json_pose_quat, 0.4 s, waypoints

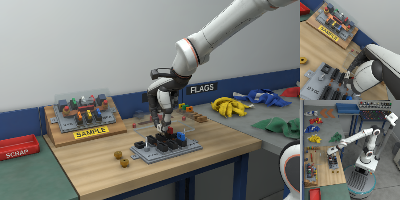R 399 -402 78, 2 -3 -100, 58 -81 4, 12, tips 22 43 177, 22 87 178, 10 64 89, -14 60 80, -31 60 73. Base. Camera 310 536 415, 12 -96 -26, -99 -12 -2
{"arm": {"position": [0.399, -0.402, 0.078], "rotation": [0.017, 0.951, 0.307, 0.004], "gripper": 0.012, "thumb": [0.022, 0.043, 0.177], "index": [0.022, 0.087, 0.178], "middle": [0.010, 0.064, 0.089], "ring": [-0.014, 0.060, 0.080], "little": [-0.031, 0.060, 0.073]}, "base": [0.000, 0.000, 0.000]}

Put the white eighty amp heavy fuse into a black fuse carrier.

{"arm": {"position": [0.399, -0.402, 0.062], "rotation": [0.018, 0.951, 0.307, 0.004], "gripper": 0.000, "thumb": [0.022, 0.058, 0.172], "index": [0.024, 0.074, 0.174], "little": [-0.030, 0.059, 0.073]}}
